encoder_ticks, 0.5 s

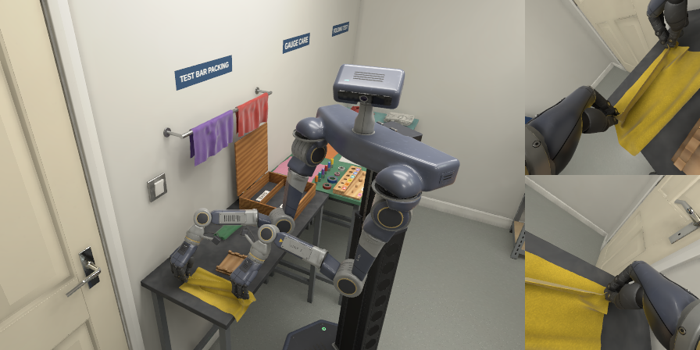R joints -5 26 25 71 17 -67 -49, 580 -231 838, 3 1 -100, 91 42 3, 0, tips 16 44 124, 23 51 126, 8 49 126, -13 47 122, -28 48 109. L joints -49 19 -4 81 -35 -85 68, 428 -65 852, 3 1 -100, -96 -28 -3, 0, tips 13 -46 124, 23 -51 126, 6 -52 127, -13 -47 122, -28 -49 109. Torso joints 657. Base. Camera 779 798 1831, -39 -78 -48, -90 44 1
1996,2347,2334,2851,2243,1285,1495,0,16,44,124,23,51,126,8,49,126,-13,47,122,-28,48,109,1486,2263,2002,2966,1649,1080,2827,0,13,-46,124,23,-51,126,6,-52,127,-13,-47,122,-28,-49,109,657,0,0,2048

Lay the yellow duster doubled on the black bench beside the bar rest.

1991,2331,2343,2812,2303,1372,1451,0,20,82,102,18,26,113,5,38,119,-13,47,122,-28,49,109,1510,2248,2004,2920,1618,1154,2846,0,20,-84,102,18,-26,114,5,-37,119,-13,-47,122,-28,-49,109,657,0,0,2048
